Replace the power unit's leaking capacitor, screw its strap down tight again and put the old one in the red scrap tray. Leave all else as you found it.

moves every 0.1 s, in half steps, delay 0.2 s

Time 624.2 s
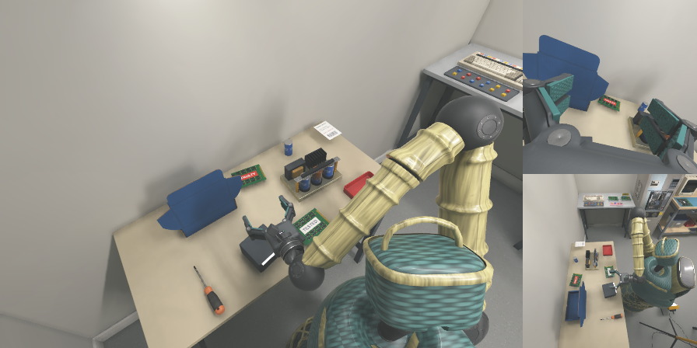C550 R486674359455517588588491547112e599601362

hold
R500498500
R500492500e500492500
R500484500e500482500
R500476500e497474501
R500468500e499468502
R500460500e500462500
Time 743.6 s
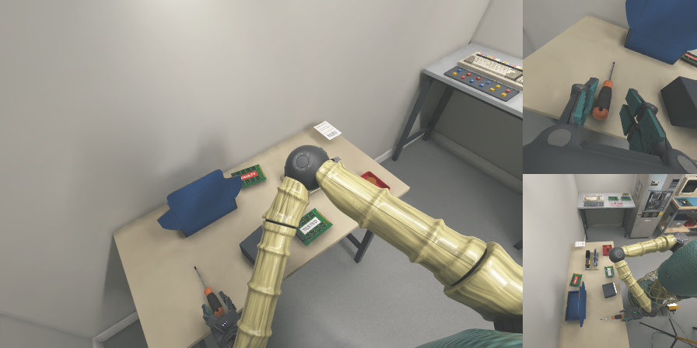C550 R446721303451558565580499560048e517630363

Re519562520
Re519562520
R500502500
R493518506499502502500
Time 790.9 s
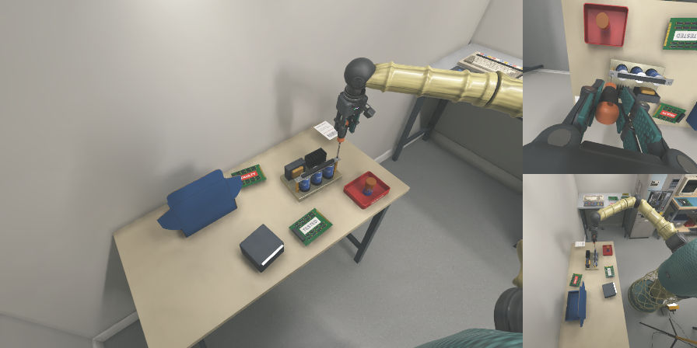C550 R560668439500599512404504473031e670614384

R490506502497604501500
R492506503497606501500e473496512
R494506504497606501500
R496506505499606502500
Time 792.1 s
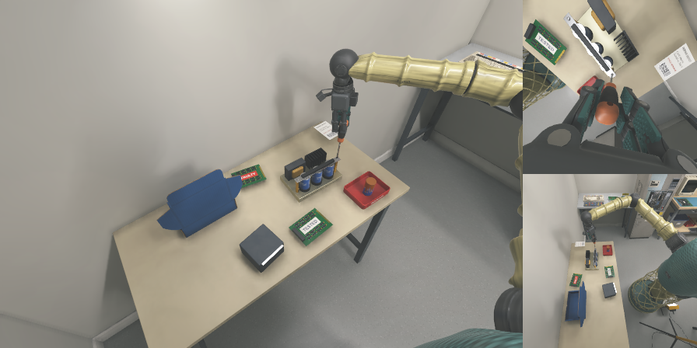C550 R557668443508599493551502586031e658608389

R508506502497606501500
R509506500499606502500e527510490
R508506497500604500500e527512490
R506506496498604499500
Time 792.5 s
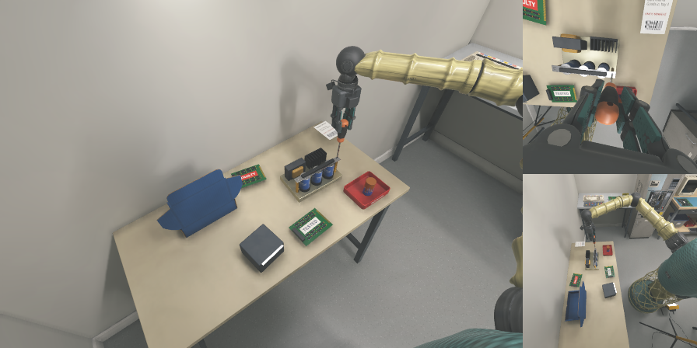C550 R559668444500599490597502522031e661608387

R506506496498602499500
R507506494497598501500
R506506492497598501500
R504506491497598501500
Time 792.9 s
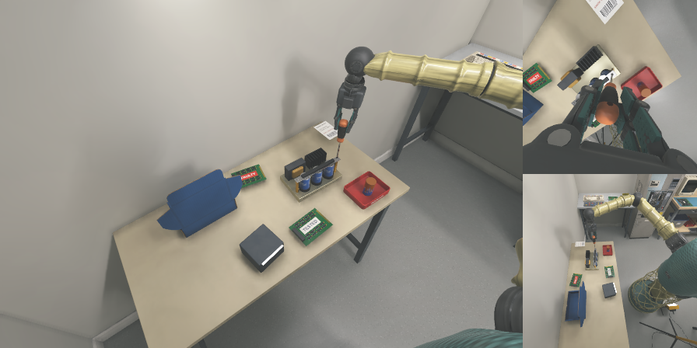C550 R560668444493600493586502448031e667609385

R502506492496596498500
R501506494496566498500e508506497
R500506496498528499500
R501496498
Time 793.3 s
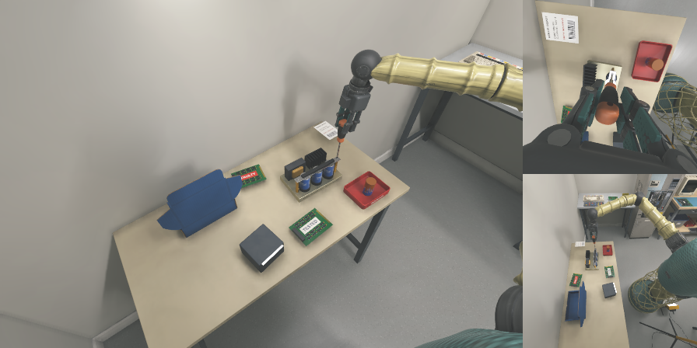C550 R562668443490599500531503405031e672609382

R501482498496500500500
R498470499498470499500
R495464502500430500500
R494474504500410500500
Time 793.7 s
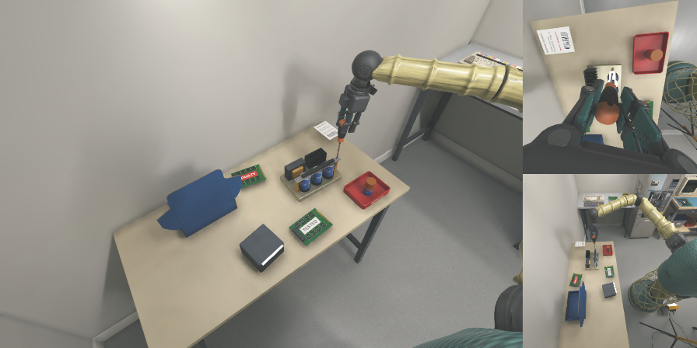C550 R562667443489599500519503402031e673610382

R493488506500406500500
R493498506501404503500
R494500504499404502500
R493498501499402502500e474504514
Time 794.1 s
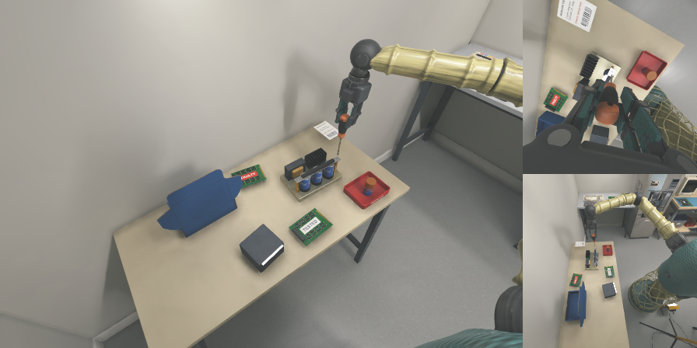C550 R561662444491599494572502431031e669607384

R489498499500400500500
R490500498502398501500
R491498496502396501500
R492498494500394500500
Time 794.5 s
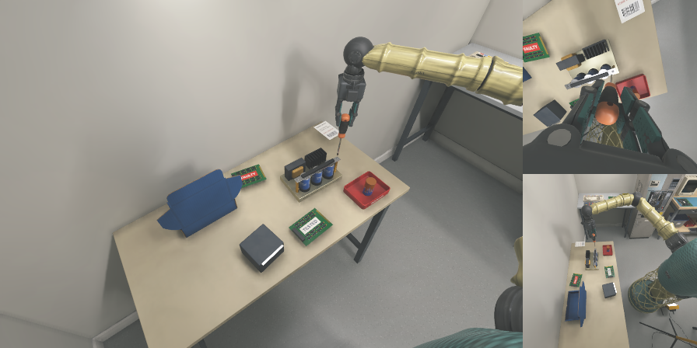C550 R560662444497599488600503498031e663607386

R490498493500392500500
R493500492500394500500e486504507
R495498491500392500500e491506505
R497498488500392500500e497506503
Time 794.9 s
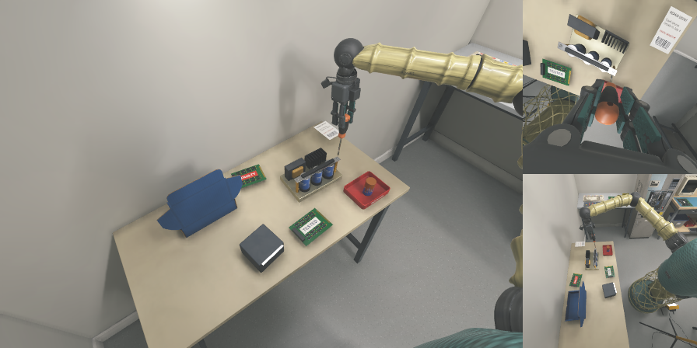C550 R558662444506599489571504570031e658606388

R499498488502392501500
R500498491500400500500
R499498493500438500500
hold
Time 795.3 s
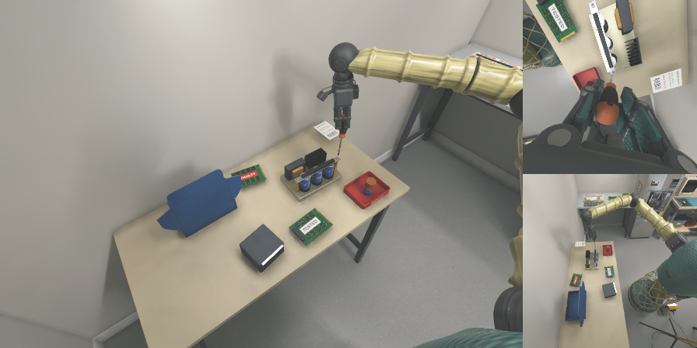C550 R557662442512599497498504600031e658608389

hold
R500498500500500500500
hold
R501500498
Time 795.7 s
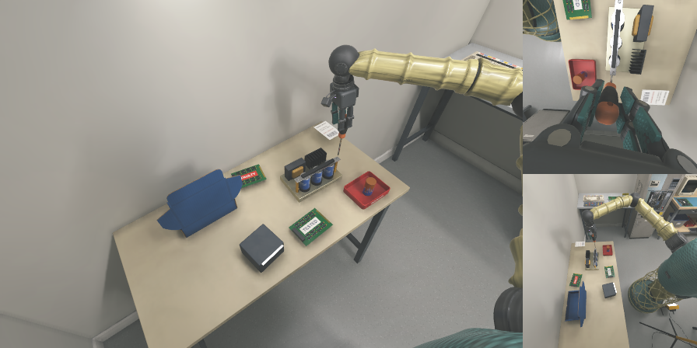C550 R557662441512599500471504596031e658608388

R499514502500496500500
R500530504500494500500
R501532503500496500500
R500524500501506503500
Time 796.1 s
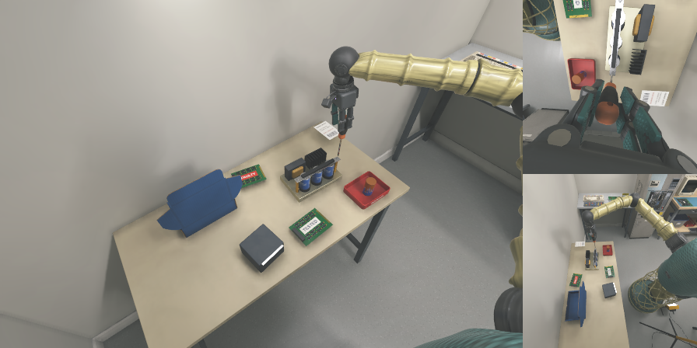C550 R557664442512599500468504595031e658608388

R499510502501542503500
R497512505501582503500
R498512510499600502500
R500512509501604503500e502508501
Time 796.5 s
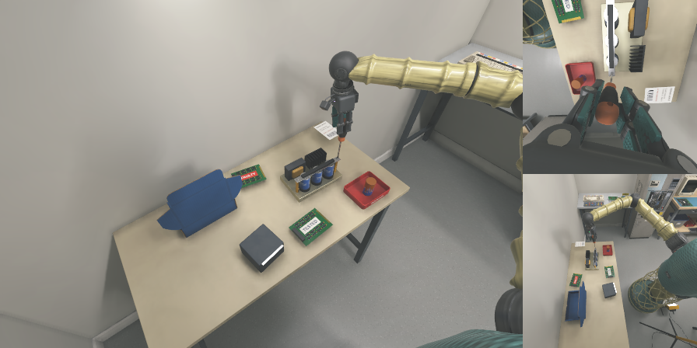C550 R558667442512599499489503599031e658609389

R503512508501604503500
R506510507502604501500
R506508505503606499500
R507508503503598499500
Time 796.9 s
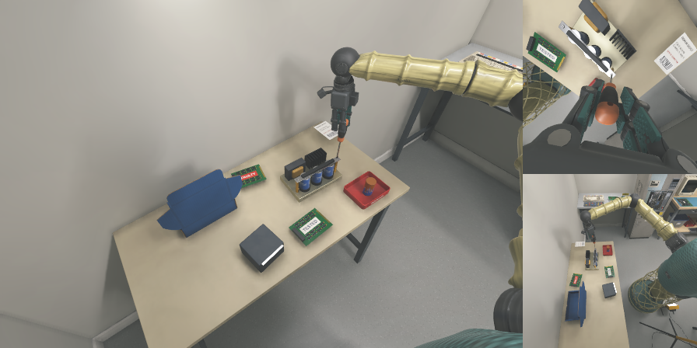C550 R558668444507599491561503579031e658609389

R505508503503560499500
R501508503501522498500
R499506502501504498500
R498506499
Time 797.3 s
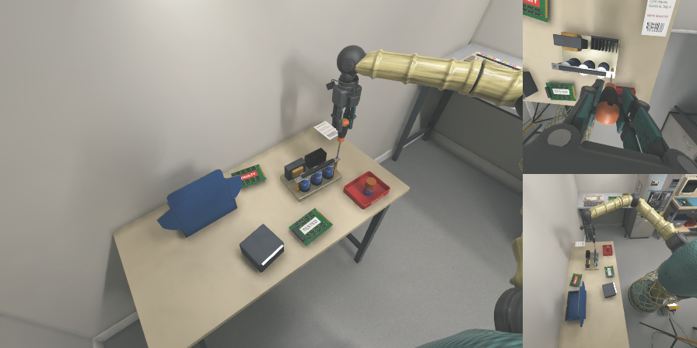C550 R559668445501599489594503534031e661609388

R501506498503508499500
R504506500503544499500
R506506501501582498500e521508492
R509506500501600498500
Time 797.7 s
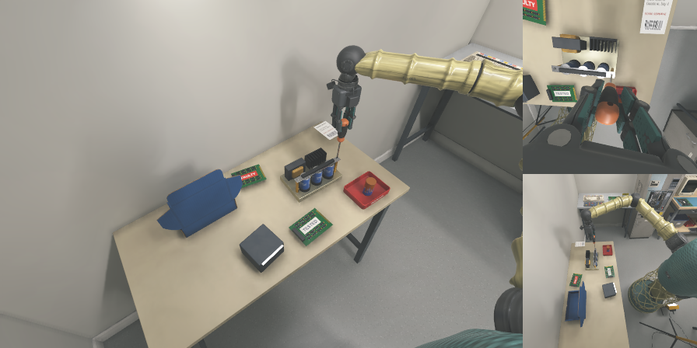C550 R559668445501599489596502528031e660609388

R510506498501604498500
R507506499501580498500
R501506498501540498500
hold
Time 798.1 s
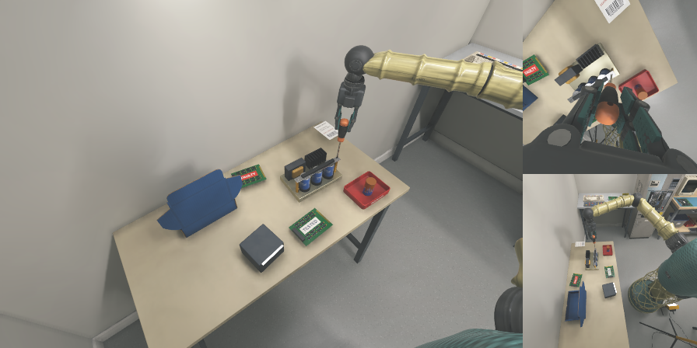C550 R561668445493599491591502459031e666610386

R500506500501504498500
hold
R503506499501524498500
R504506495501564498500
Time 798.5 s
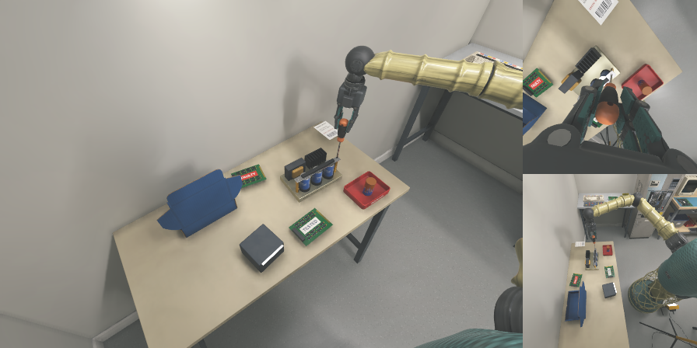C550 R561668445493599492587502450031e666609385

R505506494499590497500e522508490
R505506494499598497500
R503506495499586497500
R502506496499550497500
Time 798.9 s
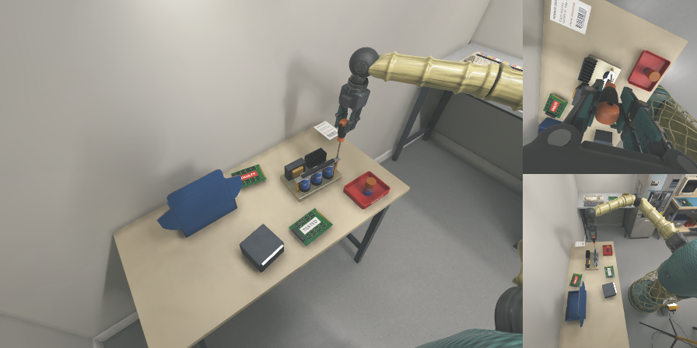C550 R562668444491599496554502416031e669610384

R501506498500518500500
R500506500500506500500
hold
R498506499499516497500
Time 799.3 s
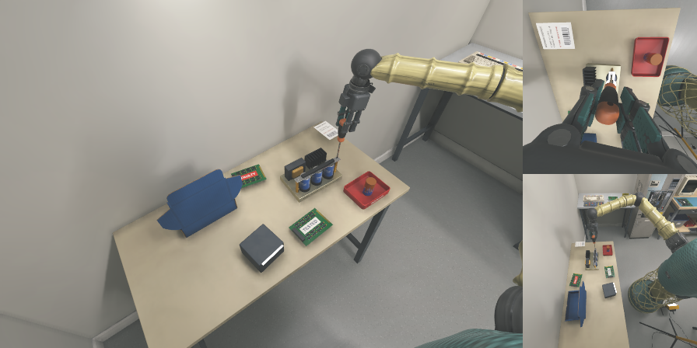C550 R562668443490599498527501404031e671610383

R500506496499552497500
R500506491500582500500
R502506492500568500500
hold
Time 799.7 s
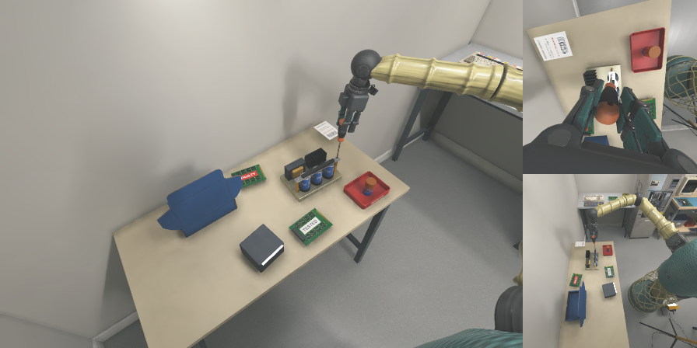C550 R562668443490600501503501400031e672610382

R497506501498510499500
hold
hold
R500502500500498500500
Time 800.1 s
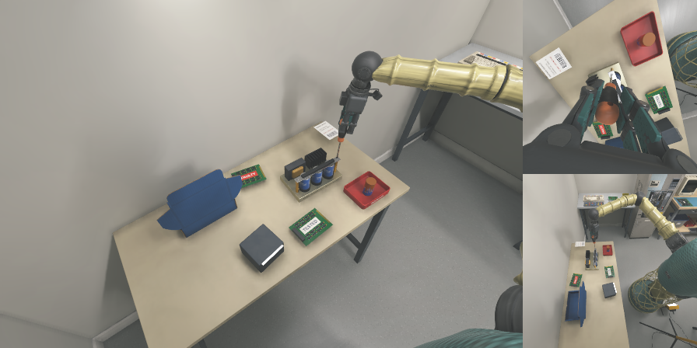C550 R562668442491600503483501402031e673609382

R500500500500490500500
R500490500500490500500
R499480497
R494454493500494500500
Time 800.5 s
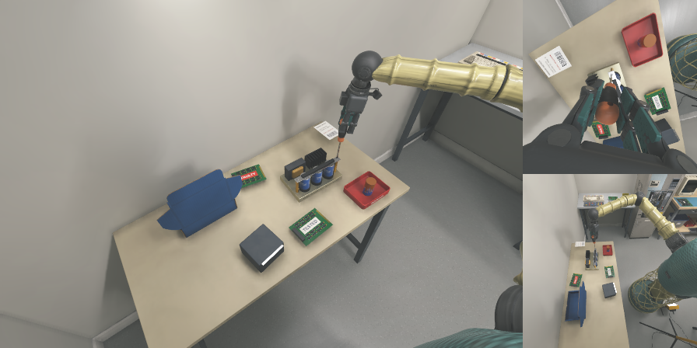C550 R562668443490600502487501401031e673609382

R489428486502488501500e496484498
R465438462505480503500e493486501
R433472431509474504500e484488506
R413496411511468505500
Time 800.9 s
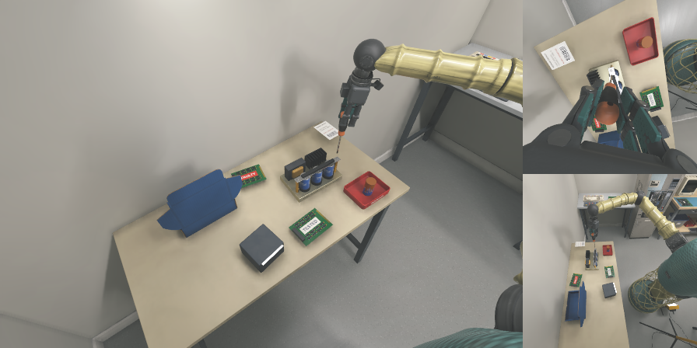C550 R561657441489599502494502400031e672607381

R409500405511464505500
R412500404513462506500
R413502402515458507500
R415504403515456505500
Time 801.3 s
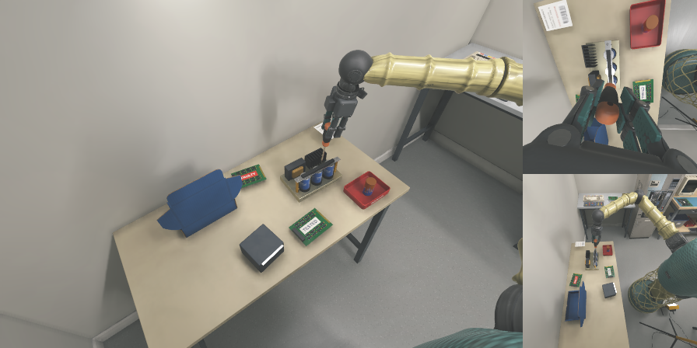C550 R542656422485599508518510402031e667603383

R412504404518454504500e450482517
R413506402520454505500
R416508401521452503500
R416506400523452502500
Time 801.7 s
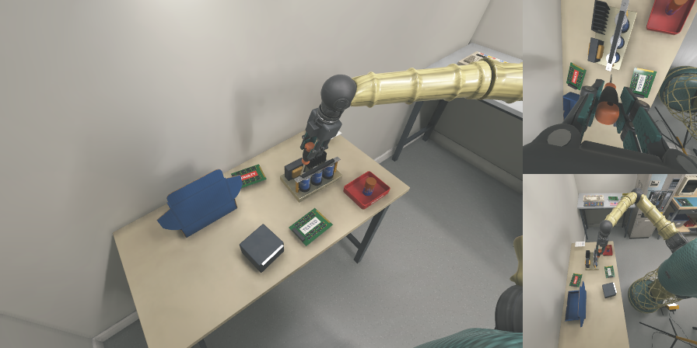C550 R524656402479597515549524416031e658598386

R416508400524452500500
R416510401526452497500e406466512
R416510401529452496500
R417512402529452496500
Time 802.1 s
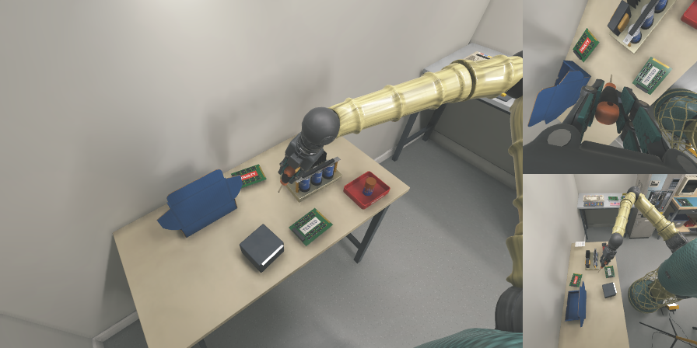C550 R505658381472593523574536444031e642590389

R417512402529454496500
R416514401529456494500e367460487
R415514403530458492500e360462479
R417516404531460490500e354460468
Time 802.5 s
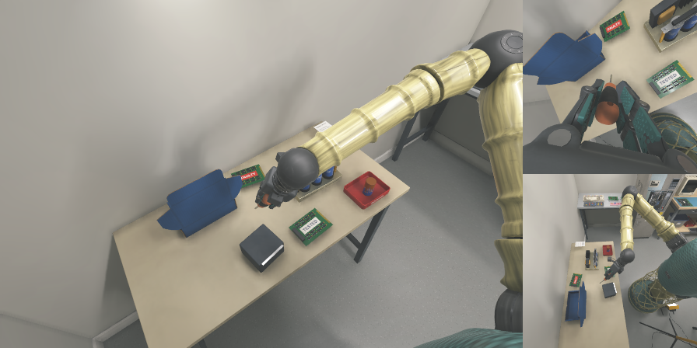C550 R487661360466589532590541482031e617581389

R418514405531462490500e353462456
R417514404531464490500
R416516406531466490500
R416518406531470490500
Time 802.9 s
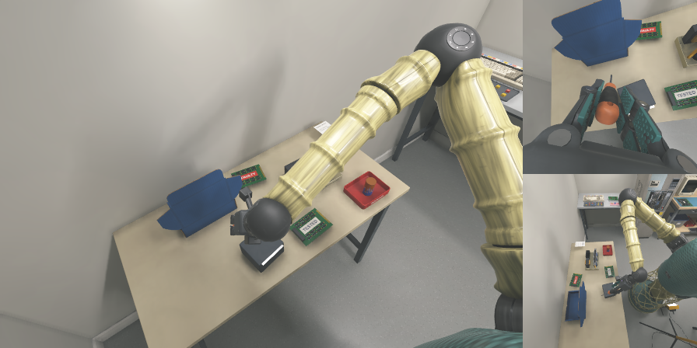C550 R469664339462583542593533518031e585573382

R415518408529472489500
R421532413527474490500
R431554422527478490500
R453584445526480492500
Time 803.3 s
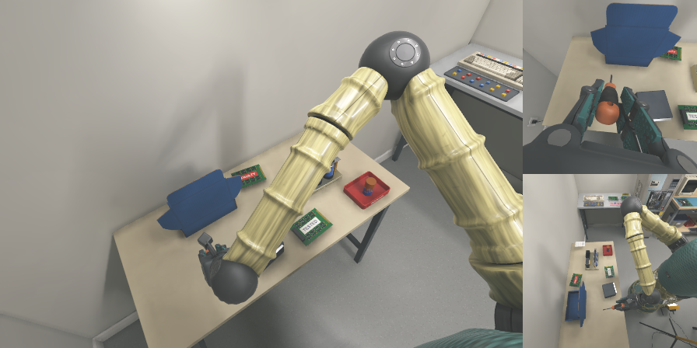C550 R450669319459576551588518545031e552566366

R481610469521482492500
R502622486517488497500
R508626493513494500500
R507618494508498502500
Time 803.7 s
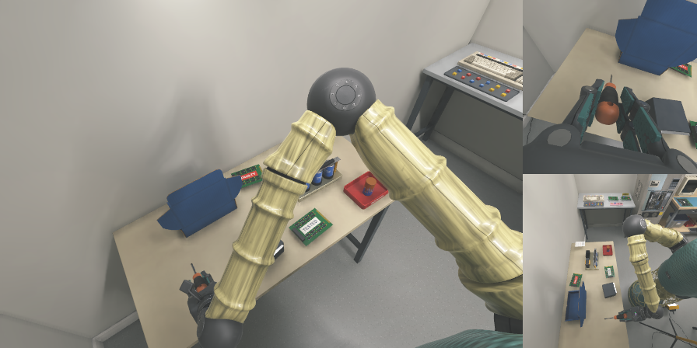C550 R441689309456569558581502559031e528572350

R504606495504500502500
R505592498
R504580500
R503572499
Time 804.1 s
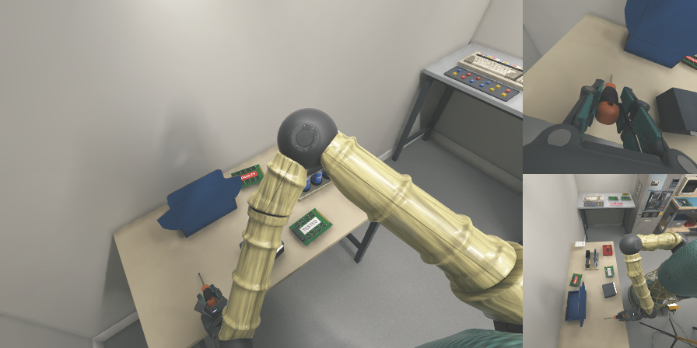C550 R442713307454565561580500560031e513589346

R500570500e490580522
R500560500e499582530
R501550503
R501530503
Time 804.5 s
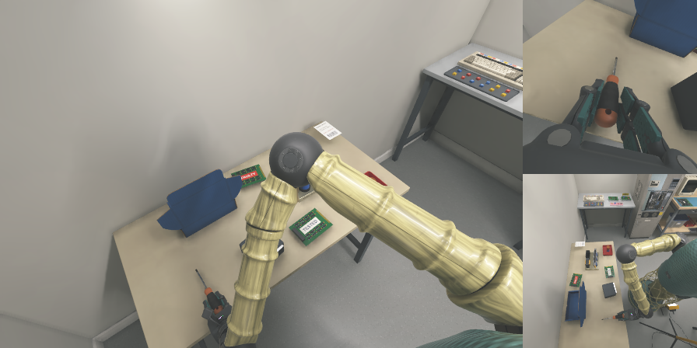C550 R443729307454564561580499560032e508604347

R501512498
hold
hold
R500506500498500499540
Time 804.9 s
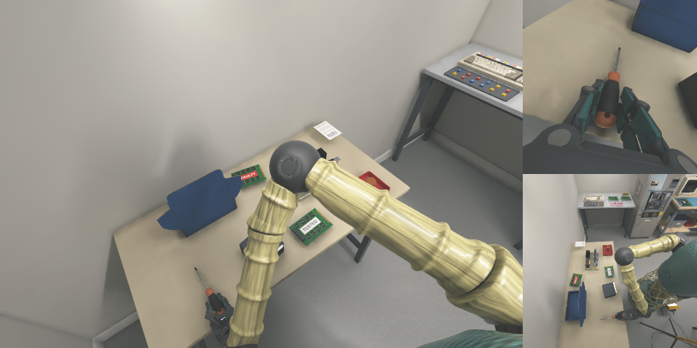C550 R443733307454564562580500560031e508612349

R500506500498500499540
R500506500498498499540
R502504501498500499533
R502502501498500499500
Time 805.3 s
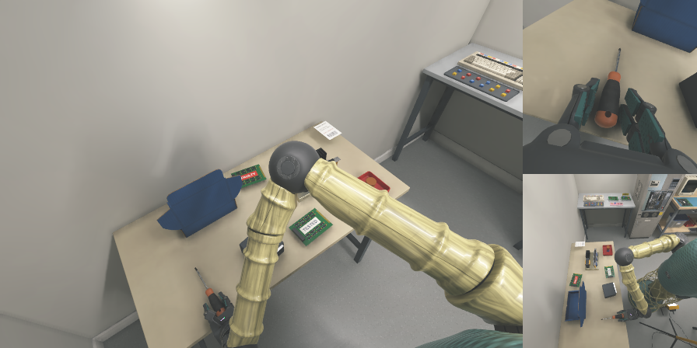C550 R443734307454564561580500560058e507612348

hold
R500488500
R500458500
R501428498502500501500
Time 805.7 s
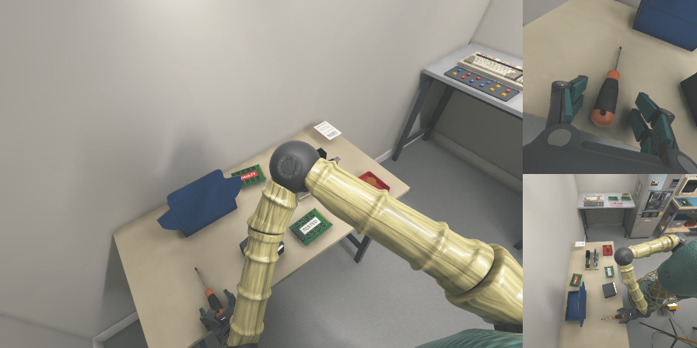C550 R443734307454565561579500561079e508613349

R504414495504500502500
R506412492505500503500e517432492
R508410488506500505500e515430487
R512408484506500505500
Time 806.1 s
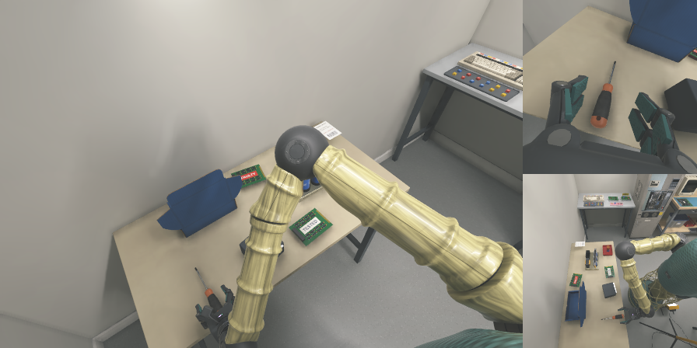C550 R443719307453563562579500561079e511603350

R515406483506500505500
R514420484505502504500
R507454490504502502500
hold
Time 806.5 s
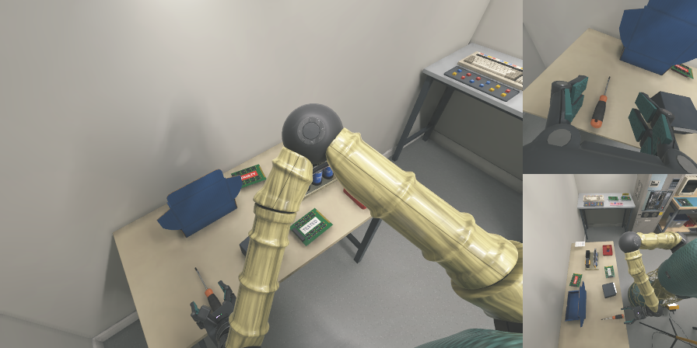C550 R446699303451559564579500561079e516588348

hold
hold
hold
hold
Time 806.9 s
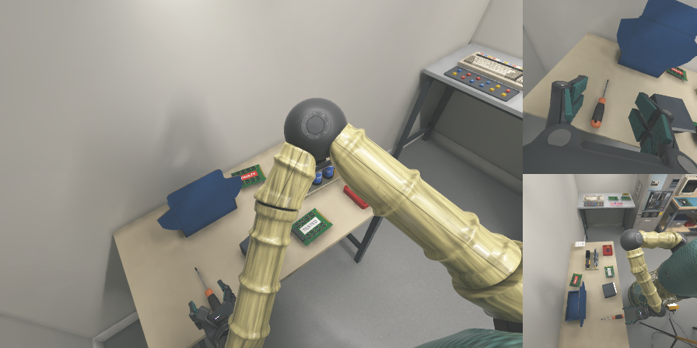C550 R446695302451558565580500560079e517584347

hold
hold
hold
hold
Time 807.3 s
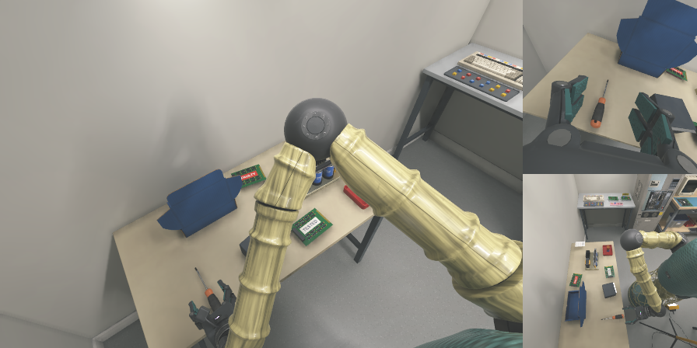C550 R446695302451558565580500560079e517584347

hold
hold
hold
hold
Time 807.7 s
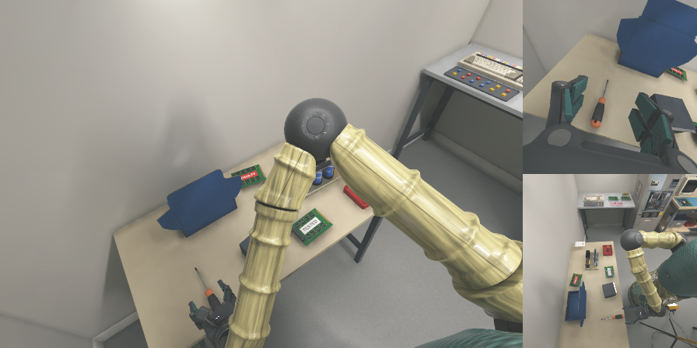C550 R446695302451558565580500560079e517585347

done
